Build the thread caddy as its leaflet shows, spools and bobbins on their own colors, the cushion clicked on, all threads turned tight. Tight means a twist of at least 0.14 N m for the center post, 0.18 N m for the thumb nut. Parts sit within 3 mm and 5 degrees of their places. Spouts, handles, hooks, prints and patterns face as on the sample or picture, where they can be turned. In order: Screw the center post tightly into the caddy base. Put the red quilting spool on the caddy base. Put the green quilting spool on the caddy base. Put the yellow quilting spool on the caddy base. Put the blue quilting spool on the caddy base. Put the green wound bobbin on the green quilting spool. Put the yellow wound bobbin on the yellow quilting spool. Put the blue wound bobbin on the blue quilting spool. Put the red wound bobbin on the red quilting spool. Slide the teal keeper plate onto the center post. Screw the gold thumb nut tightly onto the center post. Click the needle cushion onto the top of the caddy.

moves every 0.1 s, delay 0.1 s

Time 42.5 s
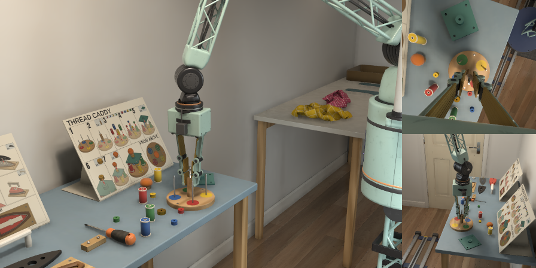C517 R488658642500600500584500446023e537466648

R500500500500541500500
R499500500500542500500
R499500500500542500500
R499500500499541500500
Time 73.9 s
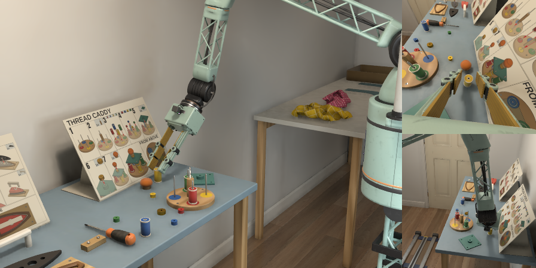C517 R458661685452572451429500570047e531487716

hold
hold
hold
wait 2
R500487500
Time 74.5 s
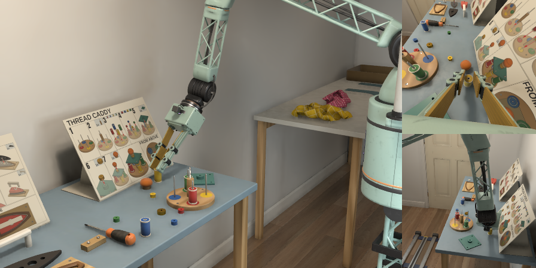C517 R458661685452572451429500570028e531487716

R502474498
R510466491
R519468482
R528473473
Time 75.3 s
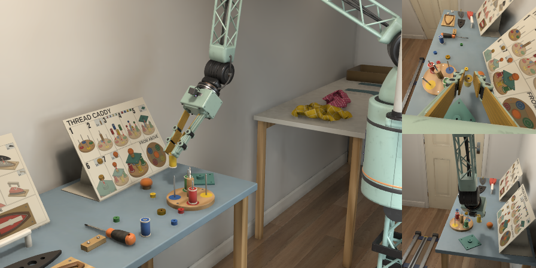C517 R475641669451573452429499571028e541465705

R536480465
R536481465
R537481466
R533483468499498500500
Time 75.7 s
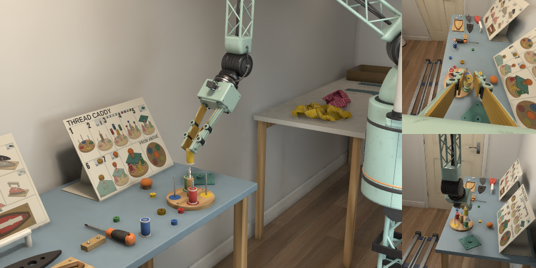C517 R491632655451573452429499570028e546455694

R528488472
R519503481
R511517489
R504521496
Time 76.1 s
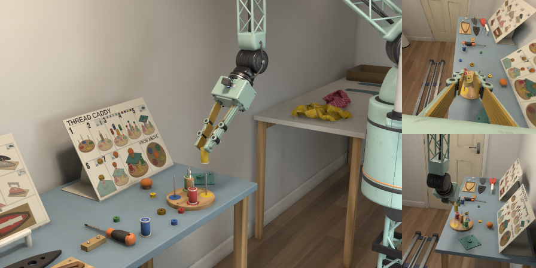C517 R501629645451573452428499570028e549449685

R501516499
R500509501
R499505500
R500502500
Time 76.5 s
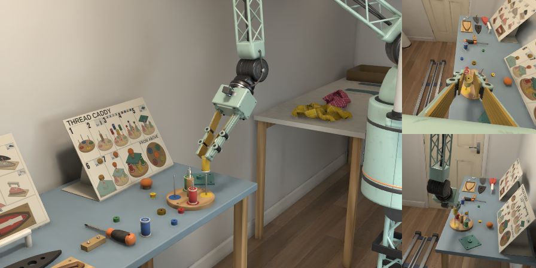C517 R502636644452572450428500569028e543456686

hold
hold
R500504500
R500510500
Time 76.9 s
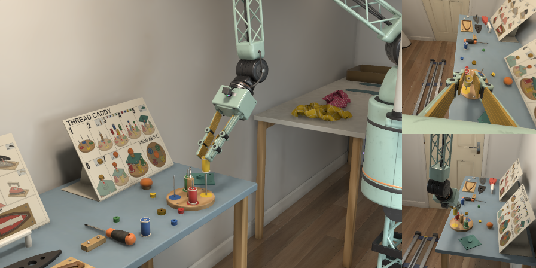C517 R502636644452572450428500569028e543457686

R500517500
R500523500
R500529500
R500533500
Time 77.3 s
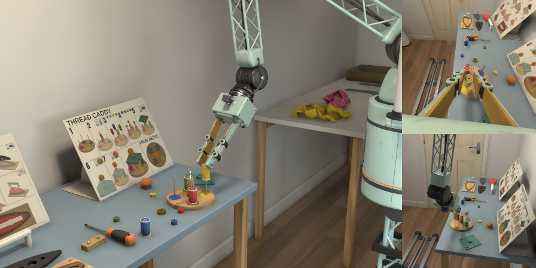C517 R502644644452572450428500569028e538464687

R501530500
R501524500
R500516501
R500509500
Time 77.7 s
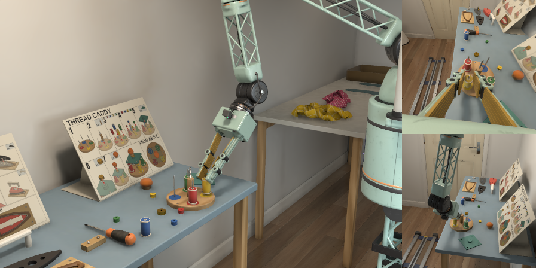C517 R502656644452572450428500569028e530477688

hold
hold
hold
hold
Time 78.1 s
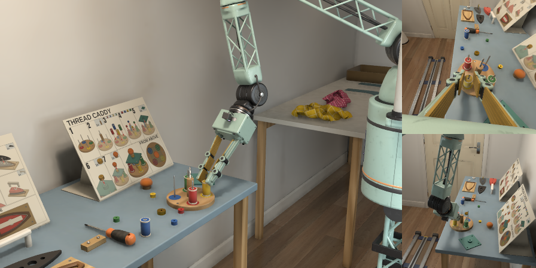C517 R502657644452572450428499569028e529479688

R500500501500500500510
R500500501500500500505
hold
hold
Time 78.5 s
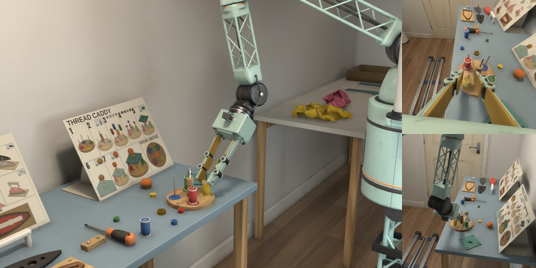C517 R502657645452572450428500569038e529479688

hold
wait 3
R500488500
R500474499
R499459498500500499500
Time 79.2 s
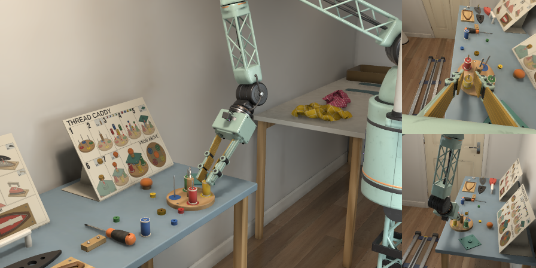C517 R502654645452572450428500569033e532474688

R496454495501500498514
R488462484502499498500
R480476471502499498500
R472495463503499497500
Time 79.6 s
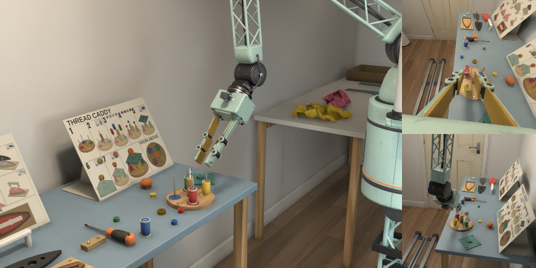C517 R500638642453574451428500569037e541458682

R470506460504499497500
R469511458504500497500
R469513457504500497500
R470512458504500497500
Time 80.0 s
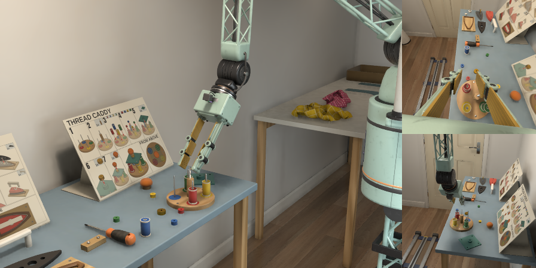C517 R487639625458578454427501568047e542456664

R469512458504500497500
R469513458504500498500
R469512458504500498500
R470512458504500498500
